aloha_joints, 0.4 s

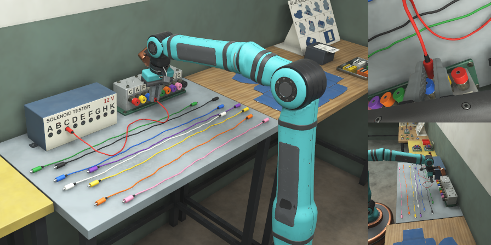R joints 16 4 97 -2 70 11, 707 -191 93, 16 -8 -98, 44 90 0, 13. Camera -126 1131 865, 41 -77 -49, -86 -50 6
[0.277, 0.067, 1.685, -0.035, 1.215, 0.186, 0.11]

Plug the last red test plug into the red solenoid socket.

[0.237, 0.100, 1.696, 0.001, 1.168, 0.016, 0.00]
